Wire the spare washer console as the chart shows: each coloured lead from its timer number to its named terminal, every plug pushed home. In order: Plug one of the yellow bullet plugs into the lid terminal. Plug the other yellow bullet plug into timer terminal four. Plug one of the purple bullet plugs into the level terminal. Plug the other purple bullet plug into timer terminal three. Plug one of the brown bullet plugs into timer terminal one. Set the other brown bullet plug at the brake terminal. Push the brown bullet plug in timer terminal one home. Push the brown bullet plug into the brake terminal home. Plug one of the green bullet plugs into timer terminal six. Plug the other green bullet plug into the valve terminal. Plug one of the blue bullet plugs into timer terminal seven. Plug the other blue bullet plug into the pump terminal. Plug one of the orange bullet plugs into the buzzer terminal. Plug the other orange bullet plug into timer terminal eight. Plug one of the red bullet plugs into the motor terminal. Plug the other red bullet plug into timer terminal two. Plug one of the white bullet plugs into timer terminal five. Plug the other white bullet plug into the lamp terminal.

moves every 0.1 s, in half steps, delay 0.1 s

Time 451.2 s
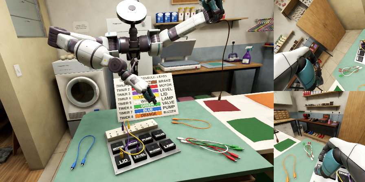C521 R519582433546586520541500409017t522532653i523584654m508555593e383498490 L588497436526596493519502598000t524457633i527430636m509444579e641475556

R611508556500486500500e574508464 L552518607504518498500
R611514556500486500500e578518464 L552530605502518498500
R611520554500488500500e580522466 L551540601502518498500
R607528554500488498500e584530468 L547552595502516498500
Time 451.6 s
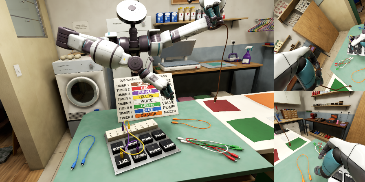C521 R540585444543587524549500413017t522532653i523584654m508555593e396499484 L598501456527596490531502595000t524457633i527430636m509444579e651484571

R603540554500488498500e586542471 L540570584502514498500
R594560547500490500500e580556474 L527588558502510500500
R578576538500492500500e571570480 L516598531
R547592523e545582486 L505586510504502500500
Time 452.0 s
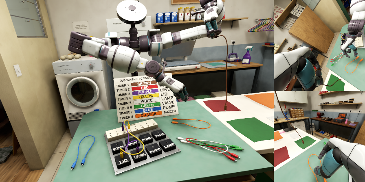C521 R562595456541587528556500417017t522532653i523584654m508555593e415507477 L605516471527595487540501592000t524457633i527430636m509444579e659499590

R520598507e520586493 L498560500
R502578502500500498500e506568498 L496534498
R498544500e500542502 L496516500
R498520502e498522502 L500508504
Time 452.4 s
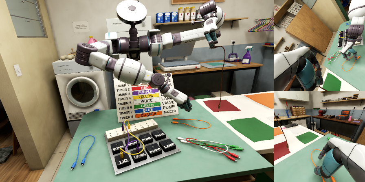C521 R566613457541586529557501418017t522532653i523584654m508555593e422523475 L605528471527596488540500591000t524457633i527430636m509444579e661505594

Re498510502
R500502500
hold
hold
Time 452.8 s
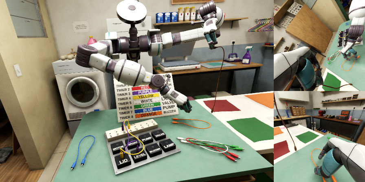C521 R566614458541586529557500418017t522532653i523584654m508555593e422525476 L606528472527596488540500592000t524457633i527430636m509444579e661505595

hold
L498498500
L498498500
L500498500
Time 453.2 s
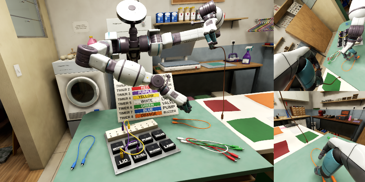C521 R566614458541586529557500418017t522532653i523584654m508555593e422525476 L605528472527596488540500592000t524457633i527430636m509444579e661505594

hold
hold
hold
hold
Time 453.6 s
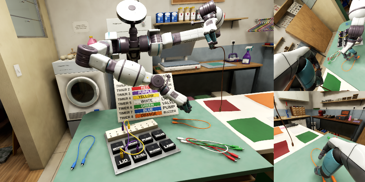C521 R566614458541586529557500418017t522532653i523584654m508555593e422525476 L605528472527596488540500592000t524457633i527430636m509444579e661504594

hold
hold
hold
hold
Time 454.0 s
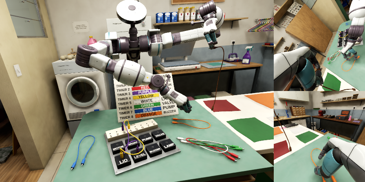C521 R566614458541586529557500418017t522532653i523584654m508555593e422525476 L605528472527596488540500592000t524457633i527430636m509444579e661504594

hold
Lt502494498i502508495
hold
hold
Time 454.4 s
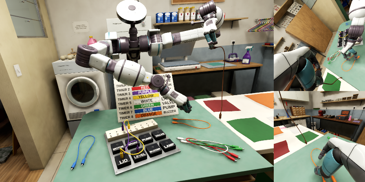C521 R566614458541586529557500418017t522532653i523584654m508555593e422525476 L605528472527596488540500592000t524457633i528430635m509444579e661504594

hold
hold
hold
hold
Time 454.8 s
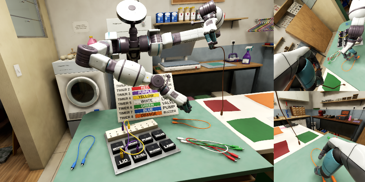C521 R566614458541586529557500418017t522532653i523584654m508555593e422525476 L605528472527596488540500592000t525457633i528431635m509444579e661504594

hold
hold
hold
hold
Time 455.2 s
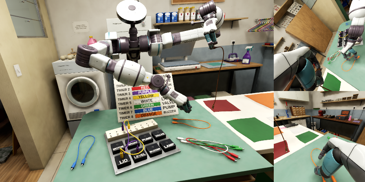C521 R566614458541586529557500418017t522532653i523584654m508555593e422525476 L605528472527596488540500592000t525457633i528431635m509444579e661504594

hold
hold
hold
hold
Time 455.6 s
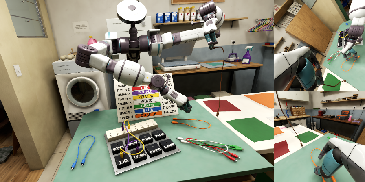C521 R566614458541586529557500418017t522532653i523584654m508555593e422525476 L605528472527596488540500592000t525457633i528431635m509444579e661504594

hold
hold
hold
hold
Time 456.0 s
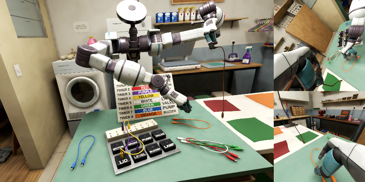C521 R566614458541586529557500418017t522532653i523584654m508555593e422525476 L605528472527596488540500592000t525457633i528431635m509444579e661504594

hold
hold
hold
hold
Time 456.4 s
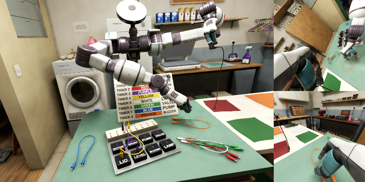C521 R566614458541586529557500418017t522532653i523584654m508555593e422525476 L605528472527596488540500592000t525457633i528431635m509444579e661504594

hold
hold
hold
hold
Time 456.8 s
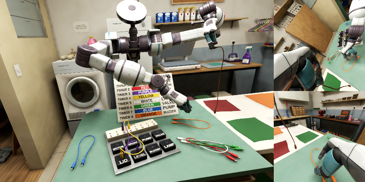C521 R566614458541586529557500418017t522532653i523584654m508555593e422525476 L605528472527596488540500592000t525457633i528431635m509444579e661504594

hold
hold
hold
hold
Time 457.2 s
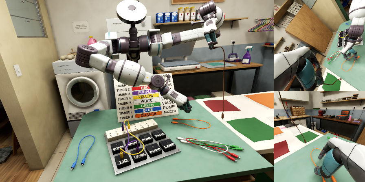C521 R566614458541586529557500418017t522532653i523584654m508555593e422525476 L605528472527596488540500592000t525457633i528431635m509444579e661504594

hold
hold
hold
hold
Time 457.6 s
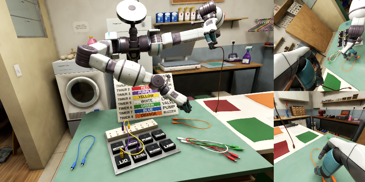C521 R566614458541586529557500418017t522532653i523584654m508555593e422525476 L605528472527596488540500592000t525457633i528431635m509444579e661504594

hold
hold
hold
hold
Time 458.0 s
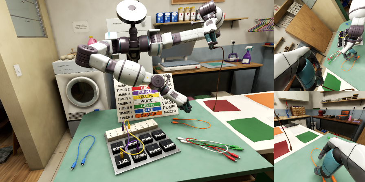C521 R566614458541586529557500418017t522532653i523584654m508555593e422525476 L605528472527596488540500592000t525457633i528431635m509444579e661504594

hold
hold
hold
hold
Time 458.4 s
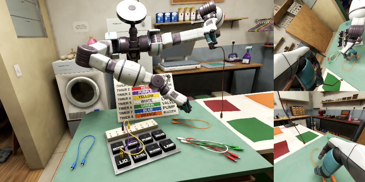C521 R566614458541586529557500418017t522532653i523584654m508555593e422525476 L605528472527596488540500592000t525457633i528431635m509444579e661504594

hold
hold
hold
hold
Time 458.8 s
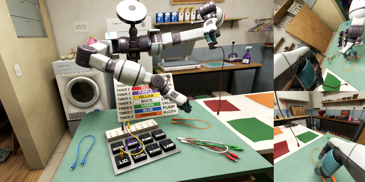C521 R566614458541586529557500418017t522532653i523584654m508555593e422525476 L605528472527596488540500592000t525457633i528431635m509444579e661504594

hold
hold
hold
hold
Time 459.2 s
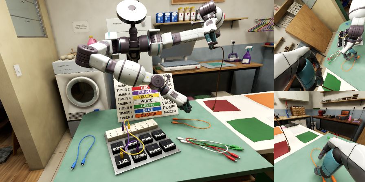C521 R566614458541586529557500418017t522532653i523584654m508555593e422525476 L605528472527596488540500592000t525457633i528431635m509444579e661504594

hold
hold
hold
hold
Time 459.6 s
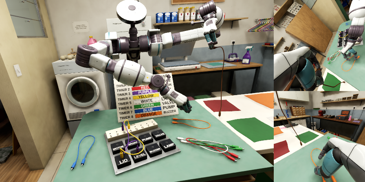C521 R566614458541586529557500418017t522532653i523584654m508555593e422525476 L605528472527596488540500592000t525457633i528431635m509444579e661504594

hold
hold
hold
hold
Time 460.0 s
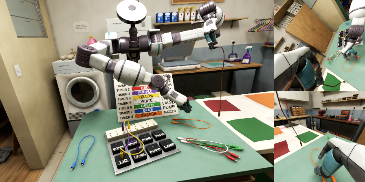C521 R566614458541586529557500418017t522532653i523584654m508555593e422525476 L605528472527596488540500592000t525457633i528431635m509444579e661504594

hold
hold
hold
hold
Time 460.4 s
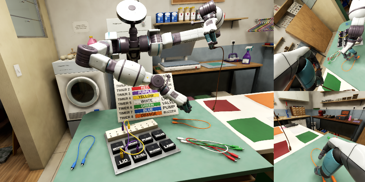C521 R566614458541586529557500418017t522532653i523584654m508555593e422525476 L605528472527596488540500592000t525457633i528431635m509444579e661504594

hold
hold
hold
hold
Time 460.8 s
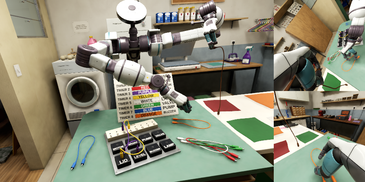C521 R566614458541586529557500418017t522532653i523584654m508555593e422525476 L605528472527596488540500592000t525457633i528431635m509444579e661504594

hold
hold
hold
hold
